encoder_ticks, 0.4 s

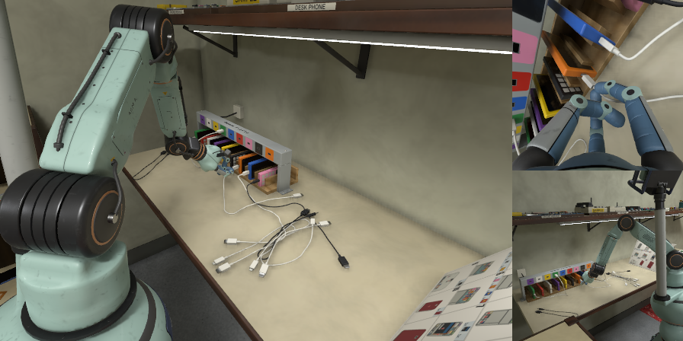R joints -48 43 108 69 -40 147, 483 367 46, 76 3 -65, -65 -2 -76, 11, tips 0 29 103, 6 0 143, -5 0 142. Torso joints 287. Base. Camera -15 -441 536, 54 70 -46, 80 -60 1
1498,2534,3280,2831,1588,3718,11,0,29,103,6,0,143,-5,0,142,287,0,0,2048

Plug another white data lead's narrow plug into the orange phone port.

1518,2503,3255,2960,1684,3573,0,0,30,103,-2,-1,139,2,-1,138,287,0,0,2048
